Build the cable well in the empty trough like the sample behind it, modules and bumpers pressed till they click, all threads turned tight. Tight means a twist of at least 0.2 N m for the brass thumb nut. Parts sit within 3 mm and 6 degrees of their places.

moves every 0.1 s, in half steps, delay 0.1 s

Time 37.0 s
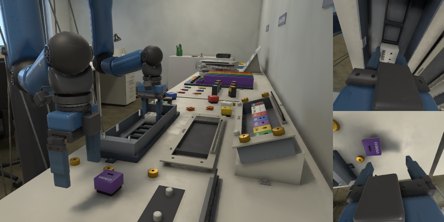C516 R458569365500600500472500404094e408530424 L488577480500600500596500472044e431530536

L500534500
hold
L500536500
hold
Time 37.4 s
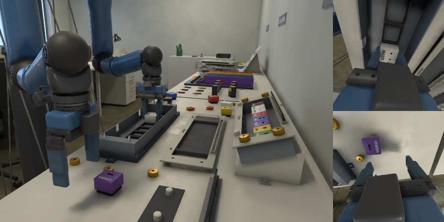C516 R457569365500600500472500404094e408530424 L488577481500600500596500472044e432530535

L500534500
L500526500
L500518500
L500508500
L500502500500500500513
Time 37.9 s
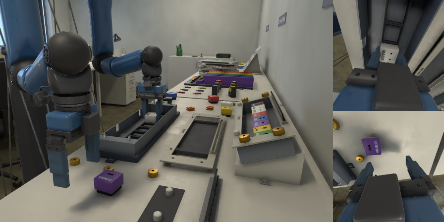C516 R457569365500600500472500404094e408530424 L488577481500600500596500472044e431530536

L500500500
R500500500
hold
L500496500
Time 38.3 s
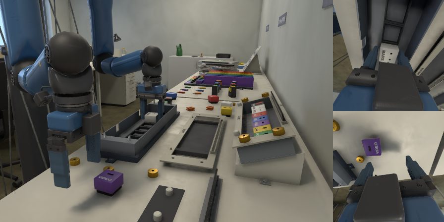C516 R458569365500600500472500404094e408530424 L488577480500600500596500472057e431530536

L500486500
L500470500500500500509
L502448508
L504434526500498500500
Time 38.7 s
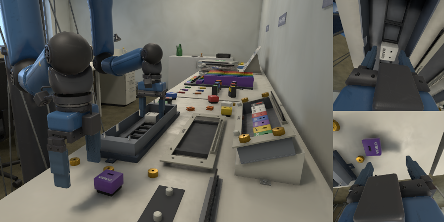C516 R458569365500600500472500404094e408530424 L488574481500600500596500472066e431530536

L510456567500494500500
L516488607501490502500
L518502627501488502500
L517504630500490500500
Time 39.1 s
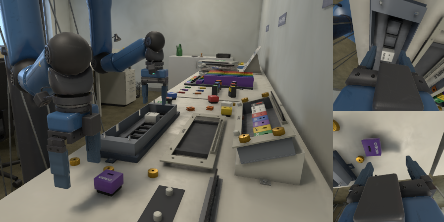C516 R458570364500600500472500404094e408530424 L490565491500600499597500475066e427530538

L516510628502490499500
L517516625502488499500
L517524609502490499500
L513530591503492501500
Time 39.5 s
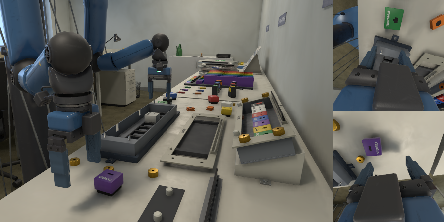C516 R458569365500600500472500404094e408530424 L494566522500600499599500484066e418529538

L509524565
L505516539502496499500
L501508518
hold
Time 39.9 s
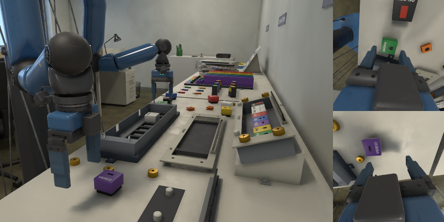C516 R458569365500600500472500404094e408530424 L496571537500600499599500489066e418529535

hold
hold
L501506502502498499500
L502516503502496499500
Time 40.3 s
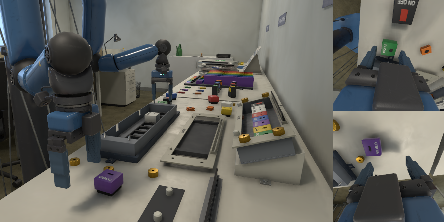C516 R458570365500600500472500404094e408530424 L496572538500600499599500489066e418529535

L502526503500496500500
L501534502500498500488
L500528500
L500518500
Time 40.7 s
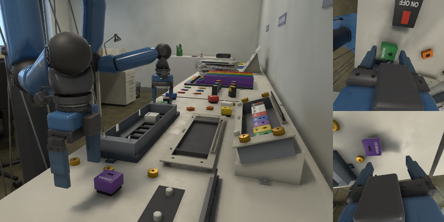C516 R458570365500600500472500404094e408530424 L496576538500600500600500491066e417529534

L500510500
hold
hold
hold
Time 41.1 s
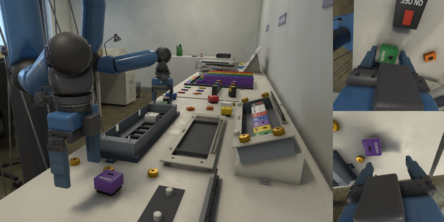C516 R458570365500600500472500404094e408530424 L496580538501600500600500491066e417529534

L498498501500500500460
L498498501500500500460
L500500500500500500490
L500500500500500500490
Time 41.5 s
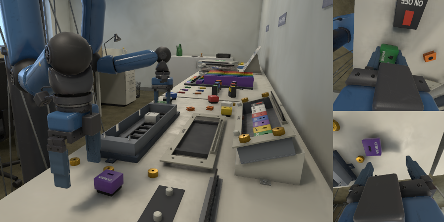C516 R458570365500600500472500404094e408530424 L496580538501600500600499491044e416529534

L500500500500500500490
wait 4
L500488500
L500472500
L501448497
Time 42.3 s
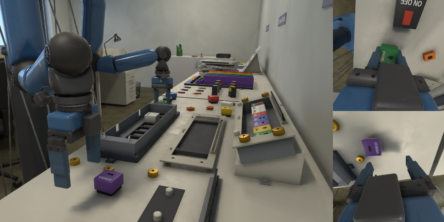C516 R458570365500600500472500404094e408530424 L496578538501600500600499491044e417529534

L498430489
L490434452499502498500
L482450413498504497500
L476472391498506497500
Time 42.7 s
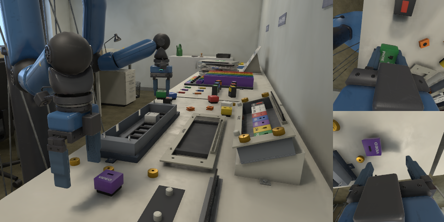C516 R458570365500600500472500404094e408530424 L495564531502600500600498491044e418529536

L474488383497506499500
L474496380497506499500
L474500380496506500500
L473500378496506500500
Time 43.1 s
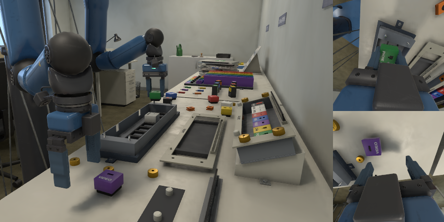C516 R458570365500600500472500404094e408530424 L489561505504600499599496486044e420529541

L473500378496506500500
L473500378496506500500
L473500378497506502500
L472500379499506503500
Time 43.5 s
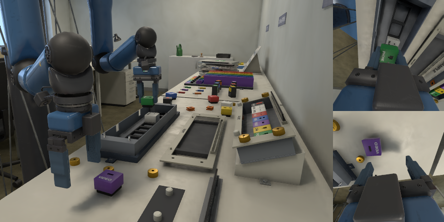C516 R458570365500600500472500404094e408530424 L483561478504600497598496481044e430530537

L472500379499506503500
L473498378501508502500
L474498380502508503500
L473500381503506505500
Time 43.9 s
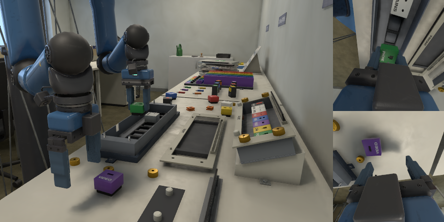C516 R458570365500600500472500404094e408530424 L477561452502600498597498476044e440529522

L472500384502504503500
L477504400500504500500
L482510420500504500500
L491518454
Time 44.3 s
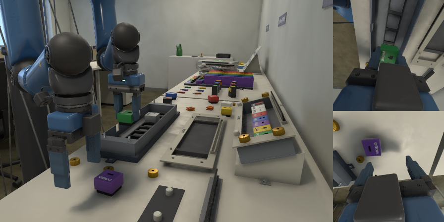C516 R458570365500600500472500404094e408530424 L472562428500600501596500473044e444523502

L498522485
L500516500
hold
hold
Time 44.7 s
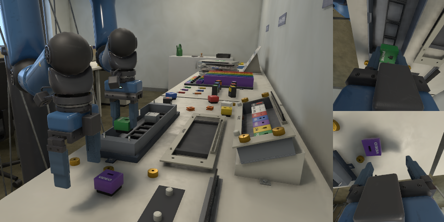C516 R458570365500600500472500404094e408530424 L471565425500600500596500472044e445521498

hold
hold
L500514500500502500500
L501528502
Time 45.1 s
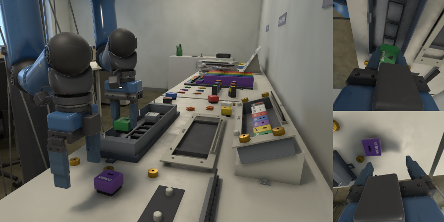C516 R458570365500600500472500404094e408530424 L471566425500600500596500472044e445522498

L501532502
L500530500
L500528500
L500528500
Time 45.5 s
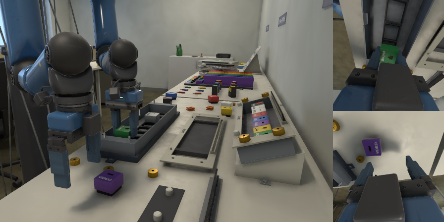C516 R458570365500600500472500404094e408530424 L471573425500600501596500471044e445522499

L500528500
L500530500
L500532500
L501538502
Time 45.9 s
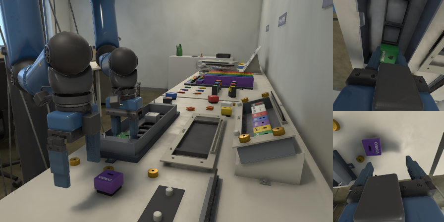C516 R458569365500600500472500404094e408530424 L471577425500600500596500472044e445522499

L501540502
hold
hold
hold
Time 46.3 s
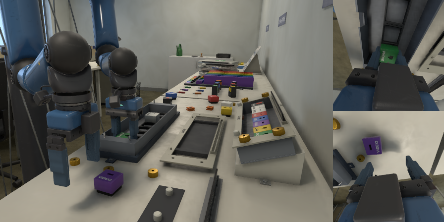C516 R457569365500600500472500404094e408530424 L471578425500600500596500472044e445522499

L501530502
L501520502
L501510502
L500502500500500500513
L500500500
